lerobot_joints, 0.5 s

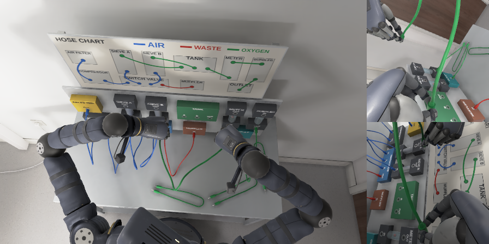R joints 111 51 -56 114 95 -91 -8, 450 -174 576, 49 -21 -85, 41 91 0, 0, tips 16 37 124, 16 58 126, 7 45 62, -10 44 55, -22 42 51. L joints 106 41 -61 111 103 -78 -18, 448 67 537, 43 -1 -90, -4 100 -3, 0, tips 15 -37 124, 16 -59 125, 7 -45 63, -10 -42 56, -22 -41 51. Torso joints 815. Base. Camera 95 -91 1442, 41 9 -91, 20 -98 -1
{"right_j1.pos": 110.8, "right_j2.pos": 50.8, "right_j3.pos": -55.7, "right_j4.pos": 114.3, "right_j5.pos": 95.1, "right_j6.pos": -91.3, "right_j7.pos": -7.7, "right_grip.pos": 0, "right_thumb_x.pos": 15.9, "right_thumb_y.pos": 36.8, "right_thumb_z.pos": 123.9, "right_index_x.pos": 15.9, "right_index_y.pos": 58.4, "right_index_z.pos": 125.9, "right_middle_x.pos": 6.6, "right_middle_y.pos": 45.3, "right_middle_z.pos": 62.5, "right_ring_x.pos": -9.7, "right_ring_y.pos": 43.7, "right_ring_z.pos": 55.4, "right_little_x.pos": -21.9, "right_little_y.pos": 42.0, "right_little_z.pos": 50.6, "left_j1.pos": 106.4, "left_j2.pos": 41.1, "left_j3.pos": -60.7, "left_j4.pos": 110.8, "left_j5.pos": 103.3, "left_j6.pos": -78.3, "left_j7.pos": -17.7, "left_grip.pos": 0, "left_thumb_x.pos": 15.0, "left_thumb_y.pos": -37.2, "left_thumb_z.pos": 123.9, "left_index_x.pos": 15.6, "left_index_y.pos": -59.2, "left_index_z.pos": 125.3, "left_middle_x.pos": 6.8, "left_middle_y.pos": -44.6, "left_middle_z.pos": 63.2, "left_ring_x.pos": -10.3, "left_ring_y.pos": -42.1, "left_ring_z.pos": 56.0, "left_little_x.pos": -21.8, "left_little_y.pos": -41.4, "left_little_z.pos": 51.0, "t1.pos": 815.0, "forward.pos": 0.0, "left.pos": 0.0, "turn_left.pos": 0.0}

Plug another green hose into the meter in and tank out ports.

{"right_j1.pos": 105.2, "right_j2.pos": 58.4, "right_j3.pos": -56.9, "right_j4.pos": 117.8, "right_j5.pos": 97.2, "right_j6.pos": -91.5, "right_j7.pos": 2.2, "right_grip.pos": 0, "right_thumb_x.pos": 18.0, "right_thumb_y.pos": 55.8, "right_thumb_z.pos": 116.9, "right_index_x.pos": 19.8, "right_index_y.pos": 38.4, "right_index_z.pos": 117.9, "right_middle_x.pos": 6.6, "right_middle_y.pos": 45.0, "right_middle_z.pos": 63.2, "right_ring_x.pos": -9.8, "right_ring_y.pos": 43.9, "right_ring_z.pos": 55.1, "right_little_x.pos": -21.6, "right_little_y.pos": 42.0, "right_little_z.pos": 50.6, "left_j1.pos": 112.8, "left_j2.pos": 41.3, "left_j3.pos": -53.2, "left_j4.pos": 109.0, "left_j5.pos": 95.3, "left_j6.pos": -72.0, "left_j7.pos": -39.1, "left_grip.pos": 0, "left_thumb_x.pos": 18.3, "left_thumb_y.pos": -65.5, "left_thumb_z.pos": 110.6, "left_index_x.pos": 21.8, "left_index_y.pos": -30.0, "left_index_z.pos": 111.2, "left_middle_x.pos": 6.8, "left_middle_y.pos": -44.6, "left_middle_z.pos": 63.2, "left_ring_x.pos": -10.5, "left_ring_y.pos": -42.4, "left_ring_z.pos": 55.9, "left_little_x.pos": -21.0, "left_little_y.pos": -40.5, "left_little_z.pos": 51.5, "t1.pos": 814.4, "forward.pos": 0.0, "left.pos": 0.0, "turn_left.pos": 0.0}
